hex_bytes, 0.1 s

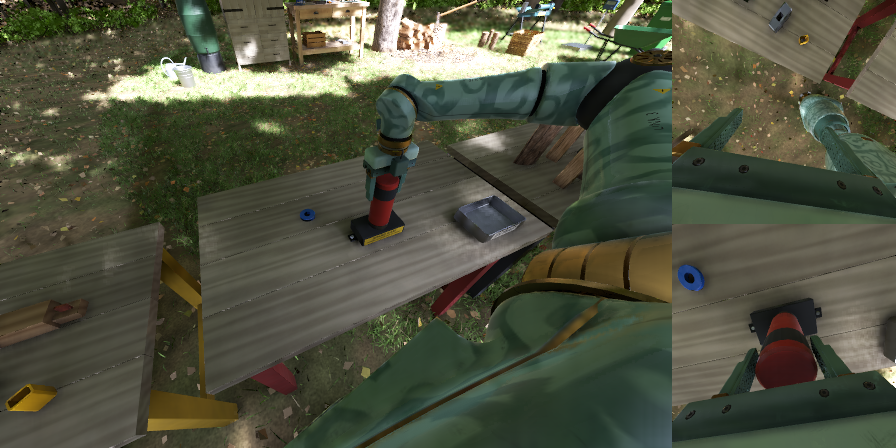R 122 374 439, 0 100 0, 92 0 40, 71. L -534 83 -152, 0 100 0, 83 0 56, 110. Base. Head -34 49. Camera 530, 0 75 66, 100 0 0

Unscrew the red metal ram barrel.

8008008008017FE94359C800800800800800800000800800800800800
